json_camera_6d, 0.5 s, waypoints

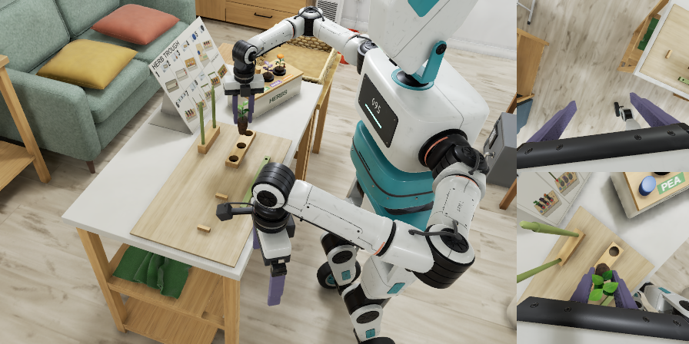R -55 -185 1525, -5 71 70, 98 -9 16, 39. L 16 206 913, -4 71 70, -22 -69 69, 128. Base. Camera 1874, 4 -71 -70
{"right": {"position": [-0.055, -0.185, 1.525], "rotation": [-0.173, -0.694, 0.699, 0.984, -0.087, 0.157], "gripper": 0.039}, "left": {"position": [0.016, 0.206, 0.913], "rotation": [-0.975, 0.127, -0.182, -0.218, -0.691, 0.689], "gripper": 0.128}, "base": [0.000, 0.000, 0.000]}

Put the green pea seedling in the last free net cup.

{"right": {"position": [-0.022, -0.366, 1.608], "rotation": [0.060, -0.697, 0.714, 0.997, 0.074, -0.011], "gripper": 0.031}, "left": {"position": [0.016, 0.206, 0.913], "rotation": [-0.975, 0.126, -0.182, -0.218, -0.691, 0.689], "gripper": 0.128}, "base": [0.000, 0.000, 0.000]}
